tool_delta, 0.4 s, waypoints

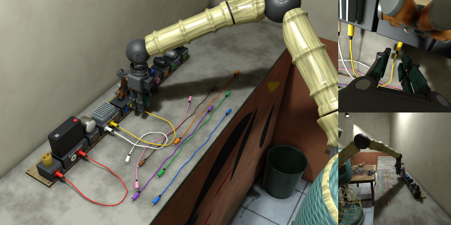R -104 965 1114, -1 100 0, 52 0 85, 30. Base. Camera 2053, 0 67 74, 100 0 0

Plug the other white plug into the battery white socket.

R471454488500499441503 B500500500
